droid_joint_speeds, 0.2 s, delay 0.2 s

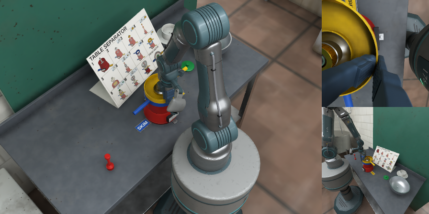R joints 30 12 144 -1 23 -84, 299 -161 181, -1 -1 -100, -82 57 0, 2. Torso joints 223. Base. Camera -122 645 1442, 28 -49 -82, -87 -49 0

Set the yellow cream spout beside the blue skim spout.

[0.00, 0.00, 0.00, 0.00, 0.00, 0.00, 0.81, 0.000, 0.000, 0.000, 0.00]
